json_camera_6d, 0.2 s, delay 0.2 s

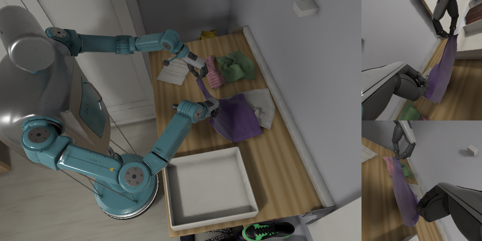R 128 -20 1033, 19 48 86, 67 -70 24, 0, tips 16 47 121, 20 54 124, 3 57 125. L 87 -205 1157, 21 55 81, -92 -17 35, 0, tips 16 -47 121, 24 -50 124, 4 -54 125. Base. Camera 1915, -11 -54 -84
{"right": {"position": [0.128, -0.020, 1.033], "rotation": [-0.716, -0.530, 0.454, 0.672, -0.700, 0.241], "gripper": 0.000, "thumb": [0.016, 0.047, 0.121], "index": [0.020, 0.054, 0.124], "middle": [0.003, 0.057, 0.125]}, "left": {"position": [0.087, -0.205, 1.157], "rotation": [-0.331, 0.821, -0.465, -0.920, -0.170, 0.354], "gripper": 0.000, "thumb": [0.016, -0.047, 0.121], "index": [0.024, -0.050, 0.124], "middle": [0.004, -0.054, 0.125]}, "base": [0.000, 0.000, 0.000]}

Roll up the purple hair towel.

{"right": {"position": [0.096, 0.006, 1.061], "rotation": [-0.722, -0.535, 0.439, 0.672, -0.693, 0.260], "gripper": 0.000, "thumb": [0.018, 0.062, 0.114], "index": [0.020, 0.043, 0.119], "middle": [0.004, 0.049, 0.121]}, "left": {"position": [0.054, -0.178, 1.185], "rotation": [-0.340, 0.813, -0.473, -0.921, -0.187, 0.340], "gripper": 0.000, "thumb": [0.018, -0.063, 0.114], "index": [0.020, -0.038, 0.118], "middle": [0.005, -0.046, 0.121]}, "base": [0.000, 0.000, 0.000]}
